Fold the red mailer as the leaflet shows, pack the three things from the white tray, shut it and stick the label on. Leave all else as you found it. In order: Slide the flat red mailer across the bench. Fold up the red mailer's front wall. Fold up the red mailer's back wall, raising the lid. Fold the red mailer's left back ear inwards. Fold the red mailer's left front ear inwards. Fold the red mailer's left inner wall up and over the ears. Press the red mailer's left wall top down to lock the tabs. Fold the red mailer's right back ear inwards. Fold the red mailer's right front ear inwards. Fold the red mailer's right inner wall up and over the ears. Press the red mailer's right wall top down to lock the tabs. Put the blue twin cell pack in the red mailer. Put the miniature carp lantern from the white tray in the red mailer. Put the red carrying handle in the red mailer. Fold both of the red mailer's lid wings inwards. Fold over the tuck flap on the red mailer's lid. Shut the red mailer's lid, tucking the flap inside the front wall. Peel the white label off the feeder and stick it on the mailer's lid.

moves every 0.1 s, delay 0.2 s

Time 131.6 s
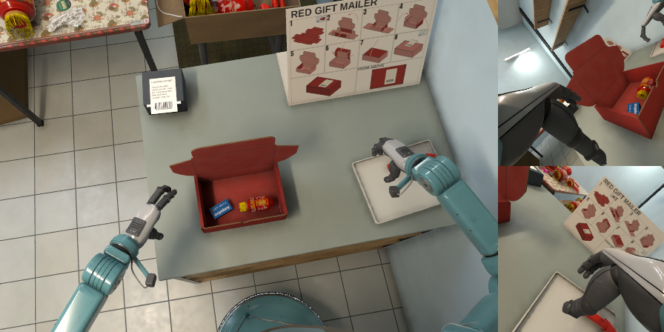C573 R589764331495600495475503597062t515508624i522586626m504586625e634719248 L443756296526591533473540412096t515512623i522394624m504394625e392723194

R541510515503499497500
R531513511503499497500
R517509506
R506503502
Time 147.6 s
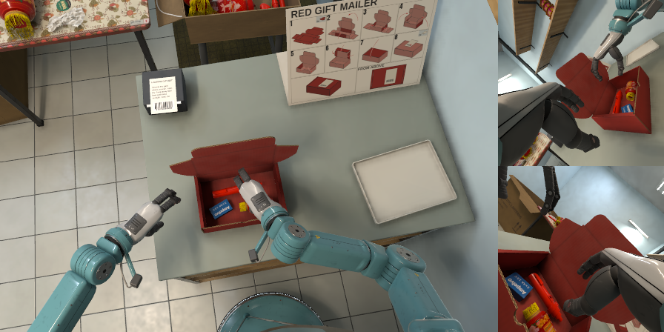C573 R496757311486591540448459575057t515511624i521583626m504583626e583746260 L445751296528589535445545430062t515492625i521414626m504415626e387714199

R513491499504482497500 L503494500505513504500t500498500i500502500m500502500
R514490499504482497500 L502493501505513504500t500490499i499507499m500505499
R514491498504483497500 L503493501505514504500t500501500i500500499m500500499
R514491498504483497500 L503494501505513504500t500502500i500498500m500499500
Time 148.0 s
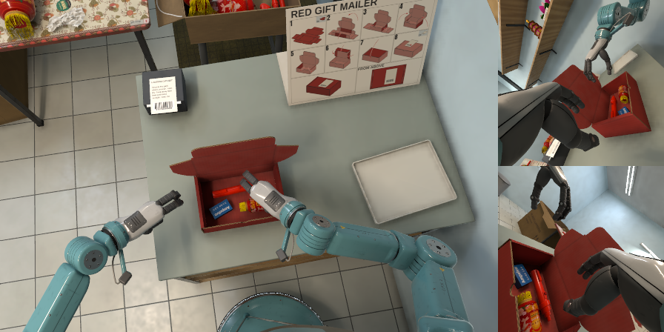C573 R501752310479589541428457555057t515511624i521583626m504583626e597739264 L447749296531588536430546446057t515490625i521418626m504418626e388716201

R514491499504483497500 L503495502505513504500
R514491499504483497500 L503495502504513504500
R514491499504482497500 L502495502504513504500
R513491499503482497500 L502495502505513504500
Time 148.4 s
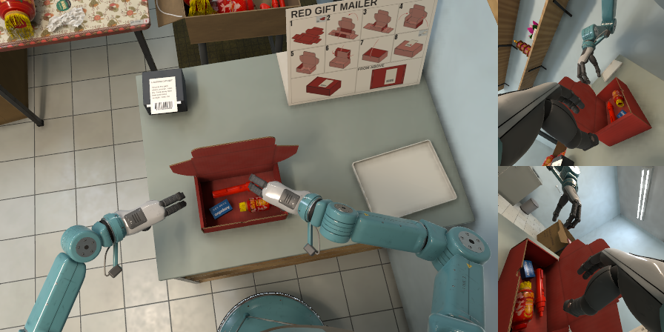C573 R507748309473587541415458532057t515511624i521583626m504583626e610728267 L448746297533587536418545465057t515489625i521418625m504418625e390719206

R512491500503483497500 L502495503505513504500
R511492502504483497500 L502496503504513504500
R510493504504482497500 L503496504504513504500
R509493507504483497500 L504494506505513504500
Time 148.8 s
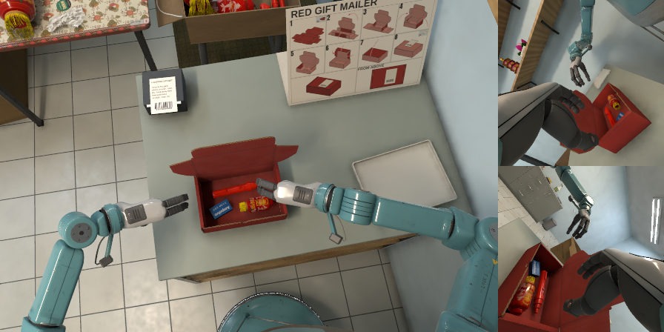C573 R513744309467586538408461506057t515511624i521583626m504583626e620714270 L449744298535587536410542485057t515489625i521418625m504417625e393721212

R508493510504483497500e500474508 L504492510505513504500
R506494513504483497500e495488507 L504492513504513504500
R504494515504482497500e490501507 L505493515504513504500
R502495515504482497500e486507509 L505495517505513504500
